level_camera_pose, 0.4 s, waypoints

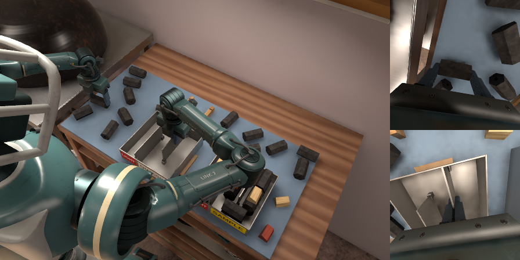R -59 869 602, 0 100 0, 83 0 -55, 2. L -376 901 824, 0 100 0, 90 0 -43, 70. Base. Camera 944, 1 80 60, 100 -1 0
R485717401500600500583500445002 L406725456500600500590500457070 B500500500

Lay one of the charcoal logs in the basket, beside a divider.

R485719400500600500583500445015 L408716454500600500593500462065
